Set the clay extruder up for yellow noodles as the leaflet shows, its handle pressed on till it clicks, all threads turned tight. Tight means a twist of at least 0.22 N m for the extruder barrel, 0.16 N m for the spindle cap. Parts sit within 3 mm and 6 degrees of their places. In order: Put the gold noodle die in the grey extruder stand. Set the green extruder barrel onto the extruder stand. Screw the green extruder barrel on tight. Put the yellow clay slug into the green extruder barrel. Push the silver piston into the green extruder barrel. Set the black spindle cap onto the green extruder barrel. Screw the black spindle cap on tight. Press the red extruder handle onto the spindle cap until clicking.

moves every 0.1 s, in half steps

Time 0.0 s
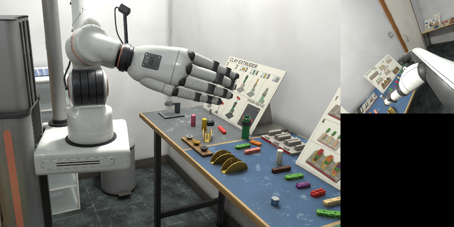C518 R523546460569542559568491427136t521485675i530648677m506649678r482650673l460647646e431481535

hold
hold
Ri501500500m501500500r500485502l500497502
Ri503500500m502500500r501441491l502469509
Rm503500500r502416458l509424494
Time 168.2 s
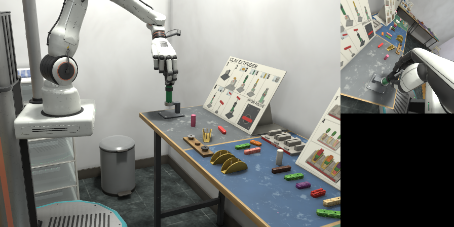C518 R498592651501600500531500405029t523540677i534592678m509589678r486561579l469559573e414487614

R500496500500604502500
R500496500500606502500
R502496500500606502500
R502496500502606502500
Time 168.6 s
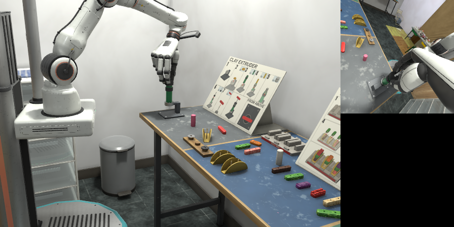C518 R498592652501600499454499411029t522540677i534592678m509589678r486561579l469559573e431498623

R502496498502606500500
R502496498502604500500
R502496498502598500500
R500496496502578500500
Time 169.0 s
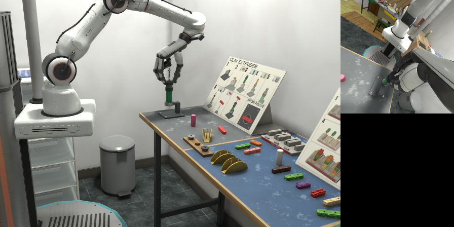C518 R499592652500600498403500477029t522540677i534592678m509589678r486561579l469559573e441503619

R500496496504550500500
R498496496504524500500t503519495i498491497m499493498
hold
R498496498
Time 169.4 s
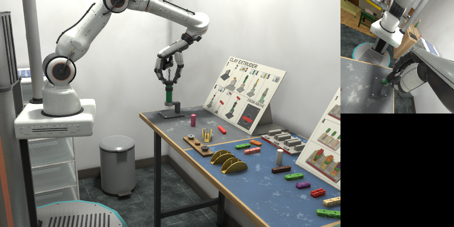C518 R499592652500600500400500493029t522540677i534592678m508589678r486561579l469559573e442503616

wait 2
Rt502511497i499495498m500496498
R498498498500498500500t500502500i500499500m500499500
R500500498500494500500t500499500i500501500m500501500
R500500496500488500500t500499500i500501500m500502500
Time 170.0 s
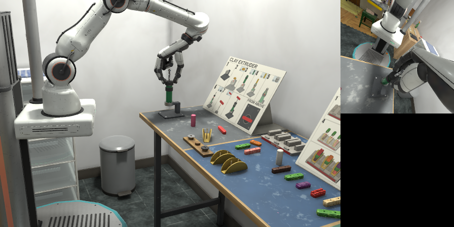C518 R499592652499600500400499491031t522539677i534594678m508589678r486561579l469559573e442503616

R500502496500464500500t500498500i500502500m500502500
R500502498500438500500t500497500i500502500m500503500
R500502500500416498500t500495500i500505500m500508500r500499502l501498503
R500502498498404498500t499497500m501508500r500499505l501497504
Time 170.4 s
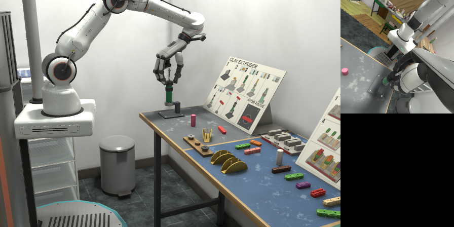C518 R500592652499600501409500458037t522537677i534596678m508593678r486561580l469559573e440503621

R498498498498398500500m501507500r500495507l501497508
R496498498498398500500i500499500m501501500r500498508l500499505
R496496498498398498500
R496496498498396498500m500498500r500501505l501500502
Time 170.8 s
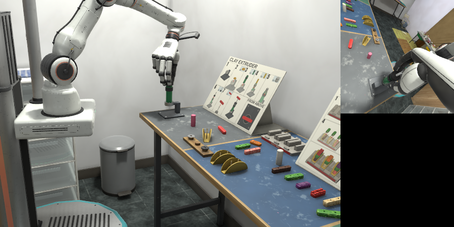C518 R499593652499600501465501406044t521534677i534599678m509600678r486557588l469556580e428496622

R496496498498396498500r500500503l501500502
R496496496498398498500r500500503l501500502
R496496496500398498500r500500502l500500503
R496496496500398500500
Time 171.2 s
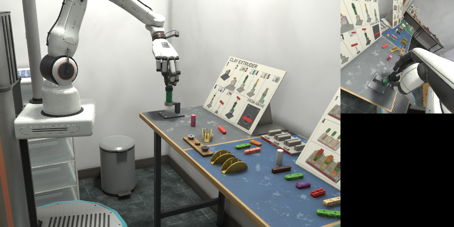C518 R499593652499600500551500414043t521534677i534598678m509599678r486557593l470556583e411486612

R496498496500400500500r500500501
R496498496502404498500
R496498498504410498500
R498496496504416498500
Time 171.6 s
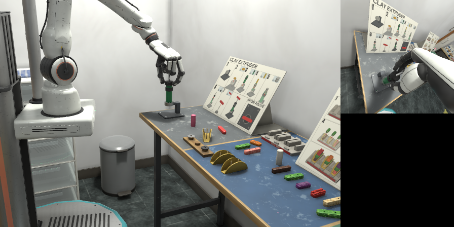C518 R499593651499600499596501472043t521534677i534598678m509599678r486557594l469556584e397481597

R498496496502428498500
R498498496502442498500
R498498498504452500500
R500496498504460500500
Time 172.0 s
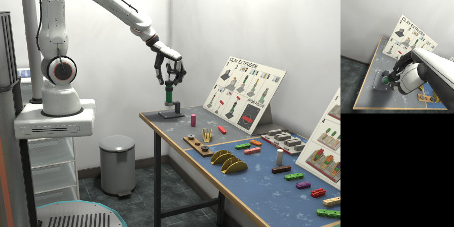C518 R499593651499600499599501515043t521534677i534598678m509599678r486557594l469556584e390480591

R500496496504466498500
R500498498502468498500
R500498498502470500500
R500498498502472502500
